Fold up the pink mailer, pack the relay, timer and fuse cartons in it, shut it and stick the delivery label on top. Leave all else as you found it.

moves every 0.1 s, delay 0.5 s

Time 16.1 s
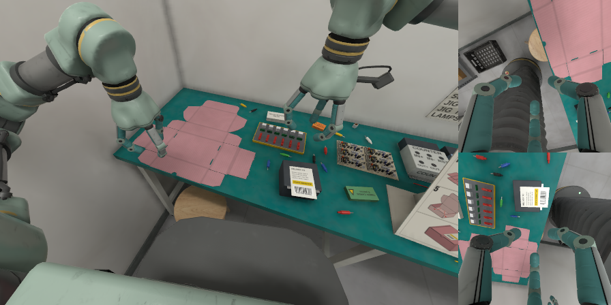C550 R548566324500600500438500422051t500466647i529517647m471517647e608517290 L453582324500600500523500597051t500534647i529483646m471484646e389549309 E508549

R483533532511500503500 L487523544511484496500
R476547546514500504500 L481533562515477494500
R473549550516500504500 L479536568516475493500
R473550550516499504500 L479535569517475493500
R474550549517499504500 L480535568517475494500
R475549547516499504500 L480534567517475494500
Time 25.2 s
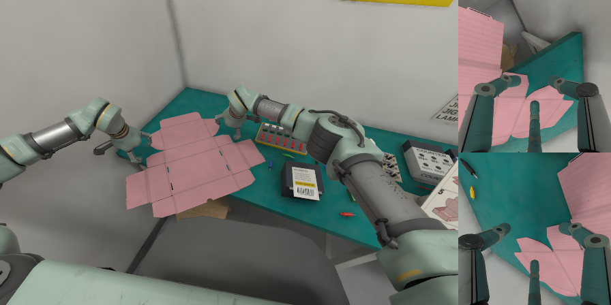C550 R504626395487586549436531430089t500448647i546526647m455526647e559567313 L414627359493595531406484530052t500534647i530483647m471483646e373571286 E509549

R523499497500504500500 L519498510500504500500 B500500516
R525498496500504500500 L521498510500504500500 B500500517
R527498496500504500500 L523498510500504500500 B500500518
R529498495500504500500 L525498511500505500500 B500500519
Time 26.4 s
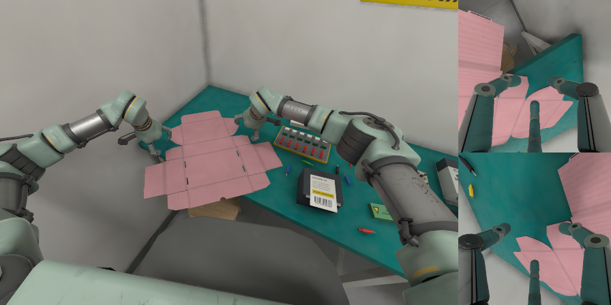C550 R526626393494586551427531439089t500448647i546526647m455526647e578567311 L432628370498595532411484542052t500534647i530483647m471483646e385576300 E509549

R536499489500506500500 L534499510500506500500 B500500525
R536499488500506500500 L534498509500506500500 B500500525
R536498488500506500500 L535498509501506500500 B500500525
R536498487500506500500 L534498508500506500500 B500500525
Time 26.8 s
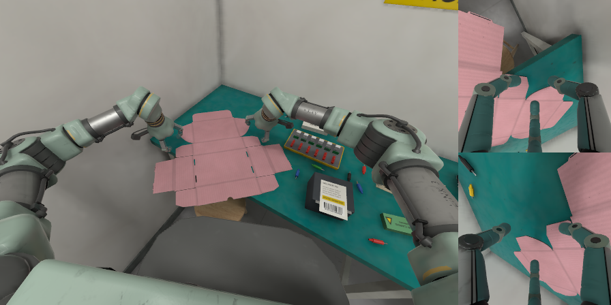C550 R538626390497586551423531444089t500448647i546526647m455526647e587566308 L443627374500595532414483548052t500534647i530483647m471483646e392577306 E509549

R535498487500506500500 L534498507500507500500 B500500525
R534499486500506500500 L533498506500506500500 B500500525
R533499486500506500500 L533498506501506500500 B500500524
R532499486500506500500 L532499505501506500500 B500500523
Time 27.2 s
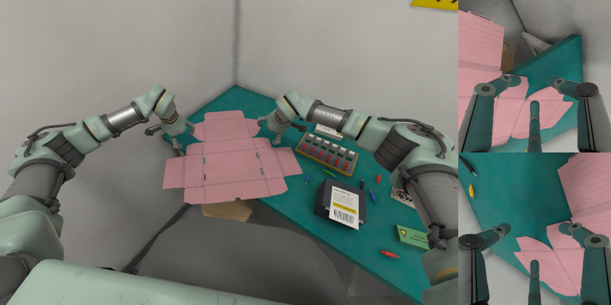C550 R550626387501586551419531450089t500448647i546526647m455526647e596566304 L454627378502595532418484554052t500534647i530483647m471483646e400577312 E509549

R530499486500506500500e519496487 L531498505500506500500 B500500522
R529499486500505500500e518497487 L529498504500505500500 B500500521
R527499486500505500500 L528498503500505500500 B500500520
R526498486500505500500 L526499502500505500500 B500500519
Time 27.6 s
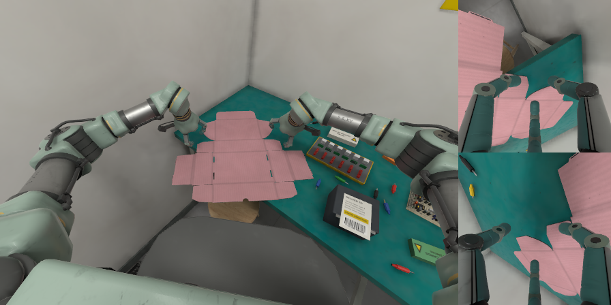C550 R562626383505586551416531456089t500448647i546526647m455526647e605566299 L466627381505595532422484561052t500534647i530483647m471483646e409578317 E509549

R523498487500505500500 L525499501500504500500 B500500518
R522498488500504500500 L523498501501504500500 B500500517
R520498488500504500500 L521498501501504500500 B500500515
R518499489500503500500 L519498501501504500500 B500500514
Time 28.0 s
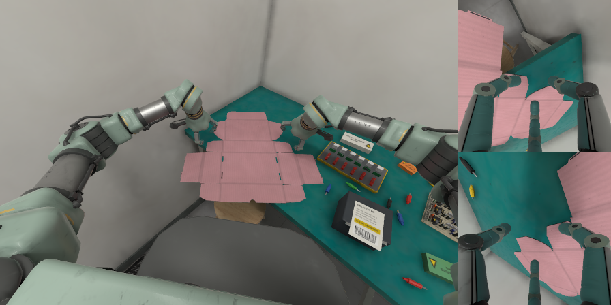C550 R573626379508586551413531461089t500448647i546526647m455526647e612564294 L476627383507595531426484566052t500534647i530483647m471483646e417577321 E509549

R516499490500503500500 L517499501500503500500 B500500512
R513499491500502500500 L515499500 B500500510
R511498492500502500500 L512499499500502500500 B500500509
R509498493500502500500 L510499499 B500500508
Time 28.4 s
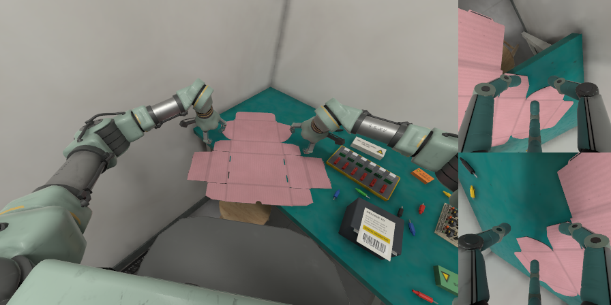C550 R581626375511586550411531466089t500448647i546526647m455526647e617564289 L485627384508595531430483569052t500534647i530483647m471483646e423577323 E509549

R506498495 L508498499500502500500 B500500506
R504499496 L505498499
R502499497 B500500501
L501499499
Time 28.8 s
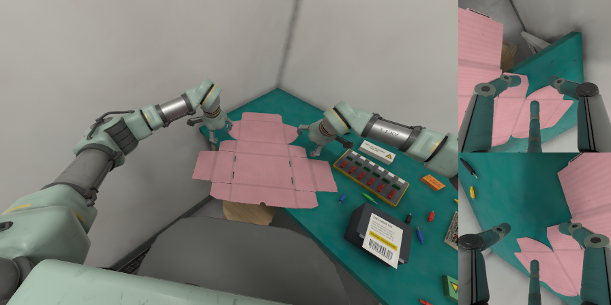C550 R586626371512586550410531469089t500448647i546526647m455526647e621564286 L490627384509595531432483572052t500534647i530483647m471483646e428577324 E509549

hold
hold
hold
R487500495496492499500 L498500478504505494500e475506492
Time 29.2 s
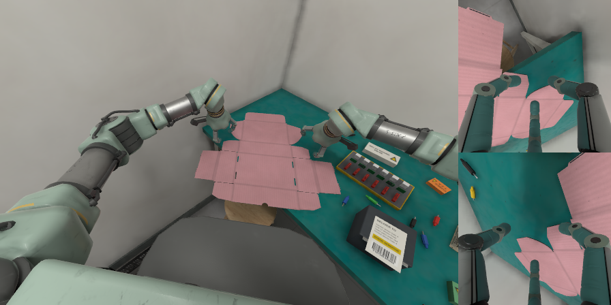C550 R589626370513586549409531471089t500448647i546526647m455526647e622564284 L493627384510595531434483573052t500534647i530483647m471483646e430577325 E509549

R475501491492485498500 L497501456507511487500e452517481
R464502487489478497500 L495502434509516482500
R458502486487474496500 L494502424511519479500
R456503485486473496500 L494502420512520477500
R456504485485472496500 L495503420512520476500e439543438
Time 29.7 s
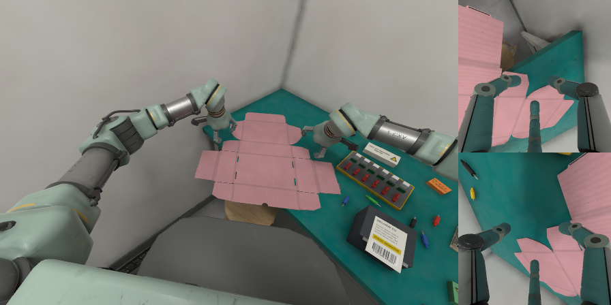C550 R589626370513586549410531470089t500448647i546526647m455526647e622564284 L493627384510595531434483573052t500534647i530483647m471483646e429577325 E509549

R456504485485472496500 L496502420511520476500
R456504485485472496500 L497503419512520476500
R455504485485472496500 L497502418512521476500
R455504484485471496500 L497503417513521476500e453507430
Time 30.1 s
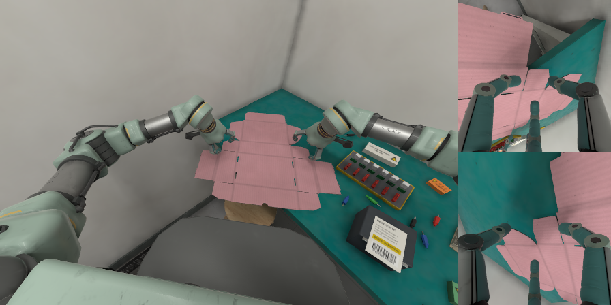C550 R577628366505592540422528444089t500448647i546526647m455526647e618562289 L493628364534586537445486582052t500534647i530483647m471483646e406588312 E509549

R456505485485472496500 L498505421512520476500
R458505486486474496500 L501510426512519478500
R465508488488478497500 L507521438510516481500
R476512491492485498500 L515536455508512485500
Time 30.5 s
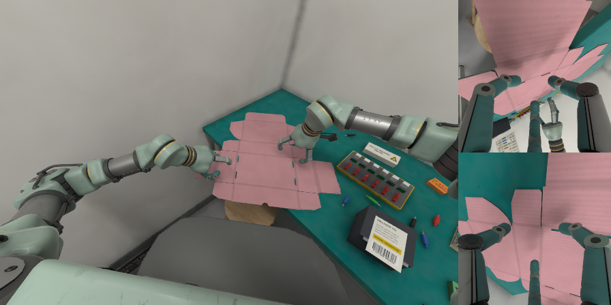C550 R562629361499597524446519418089t500448647i546526647m455526647e609559297 L493629337565567536462487592052t500534647i530483647m471483646e387599288 E509549

R488515495496491499500 L523550471505509489500
R495518497 L530560482504507492500
R499518499 L531553493503505495500
R500519499500500500500 L528533507
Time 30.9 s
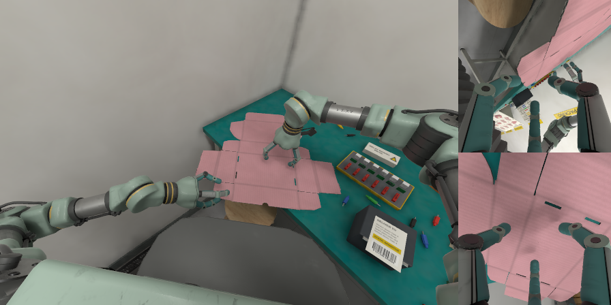C550 R547632356499600506476505403089t500448647i546526647m455526647e596557305 L494631310587542526480481596052t500534647i530483647m471483646e377600269 E509549

R501515499 L525511519
R501515498 L523498526
Ri498499501m499499501 L519490523499500502500
L513479513499500505500e506502506
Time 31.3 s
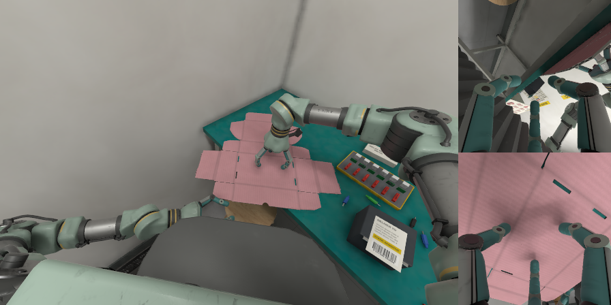C550 R542637354500600500487500401089t500448647i546526647m455526647e592560307 L501648300594529519488477597052t500534647i530483647m471483646e384608272 E509549

Ri497499502m498499501 L505469503498500507500
Rm498498501 L501462498498499509500
Ri496498502 L501460501497499511500
Rt500499500 L503459507497499513500
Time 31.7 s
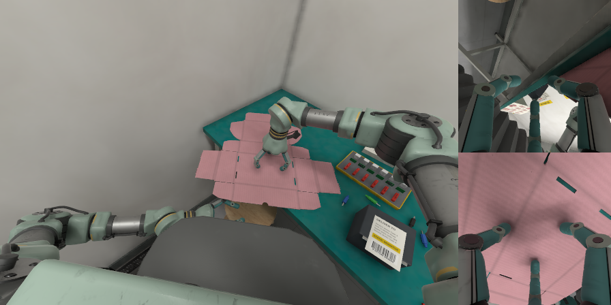C550 R542639355500600500487500401090t500448647i547527646m456527646e591561308 L510653307595527518489476596052t500534647i530483647m471483646e392611281 E509549

Rm497497502 L506461515495498516500e513489532
Ri495498502 L508465522493496520500t500501500e523484547
Ri495498502 L509470528491494522500e531478557
L510477533490493523500e537472562
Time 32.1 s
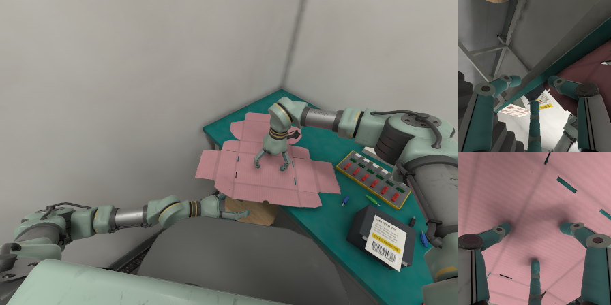C550 R542639355500600500487500401090t500448646i547527646m456527646e591561308 L512645308592535517490479597052t500534647i530483647m471483646e391611279 E509549

Ri494498502 L510485535490494522500e538466560
Rm496498502 L509494536490495521500t500502500e537467552
L508502535492496518500e534471541
Ri494498502 L507509533493496515500e530480530
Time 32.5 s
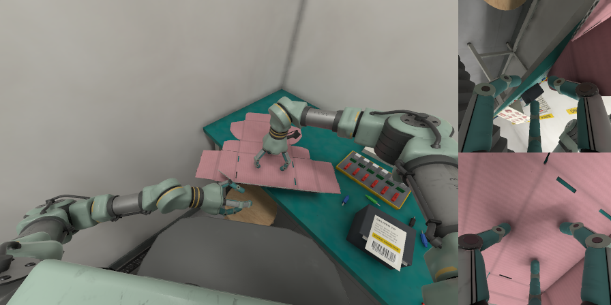C550 R542639355500600499487499401089t500447646i547527646m456527646e591561309 L513633313583553517490485598051t500533647i530483647m471483646e397607292 E509549

Rt500500501m496497502 L506511528495497511500t500505501
Ri494498502m498499501 Lt500509502
L501501505500500501500t500510503
L498492492503502495500t500514504
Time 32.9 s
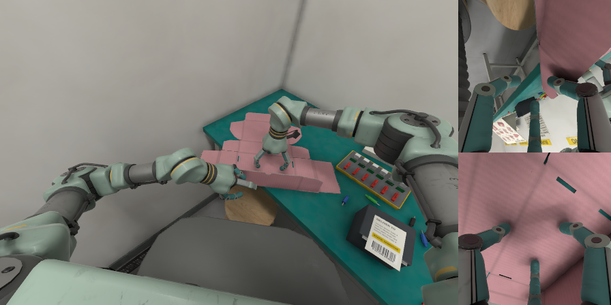C550 R542638355500600499487499401089t500447646i547527647m455526646e591561309 L515629324566573515485494599051t500532646i530483647m471483646e409597309 E509549

Rt500500499 L496484482505503491500t500516504
Ri493498501 L494479475506504488500t500514503
L493476471506504487500
L493474469506504486500
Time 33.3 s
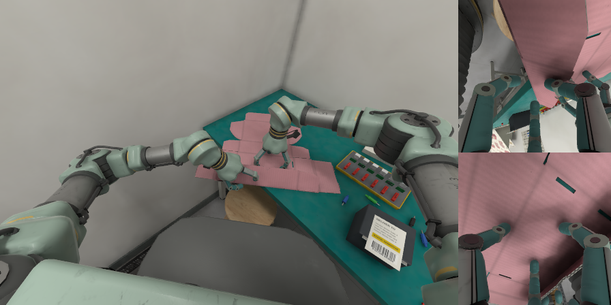C550 R542638355500600499487499401089t500447647i546526647m454526647e591561309 L516632332557581513482497598046t500525643i530483647m471483646e414594314 E509549

L495477473506504488500t500502501e480511479
Rm499498501 L497486482t500499500
Ri493498501 L499494492t500496500
Rm499499501 Lt500493499
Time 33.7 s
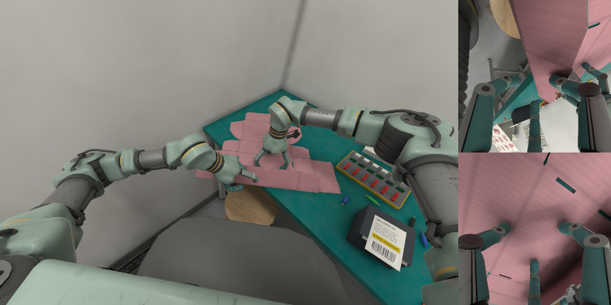C550 R542638355500600499487499401090t500448646i546526647m454526647e591561309 L515627325565574515485493599055t500539647i530483647m471483646e407596309 E509549

Lt500494499
Lt500496499
hold
Rt500500501
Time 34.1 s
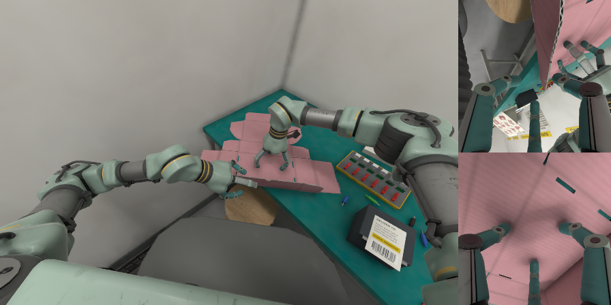C550 R542638355500600499487499401089t500447646i546526647m454526647e591561309 L513620317574565517488489599057t500541648i530483647m471483646e402599304 E509549

Rm500499501 L500500501
Ri492498501 L499501502
hold
hold
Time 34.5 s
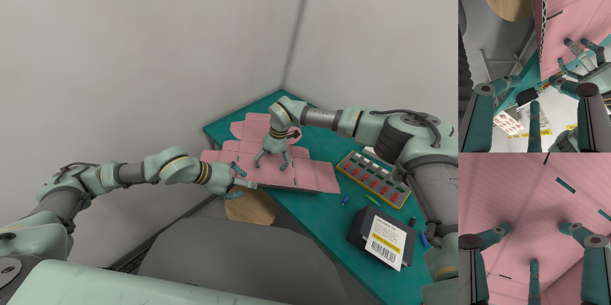C550 R542638355500600499487499401090t500448646i546526647m454526647e591561309 L513620317575565517488489599052t500534647i530483647m471483646e402599303 E509549

Rm500498501
hold
hold
R504502498500503501500t500504499i492496500m504497500 Lt500504500i504498500m496497500
R509490499499507504500t500511500i489494500m511494500 Lt500513500i511494500m489493500
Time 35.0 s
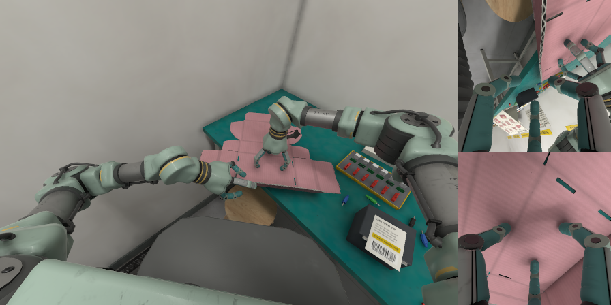C550 R542638355500600499487499401089t500448647i546527647m454526646e591561309 L513620318575565516488489599052t500534647i530483647m471483646e401599303 E509549

R525479502494520511500t500512500 Lt500520500i518490500m482489500
R540470504490534520500t500512500i490494500m511494500 L501497500500500502500t500524500i522487500m478487500
R553467506486545526500t500506499i493495499m507496499 L503491508498501511500t500520500i519489500m481489500
R557471506484549528500t500519495i476486492m524486492 L505485520497503522500i512493499
R557476509483550529500t500504500i497498500m504498500 L507480530496504530500i505497499
R555483511482551530500t500511498i488493497m512493497 L507480533495504533500
R552489513482551530500t500494502i508505503m492505503 L508485530495504532500
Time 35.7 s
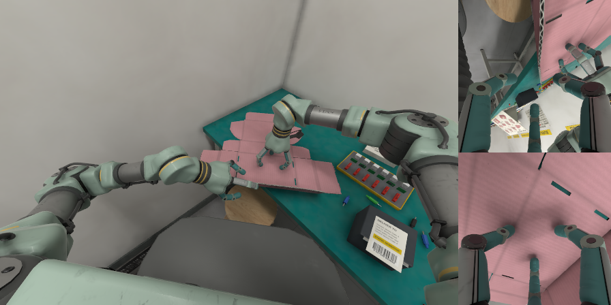C550 R546635354493600495475494403068t500458647i536521647m463521647e598560304 L513620317575565516488489599084t500551647i543476647m457475647e402598302 E509549

R550494513482551530500 L511492527495504529500
R547497512483550529500 L514502524496503524500
R543501511484548527500 L517510522497503521500
R533508509487538522500 L519516521498502519500
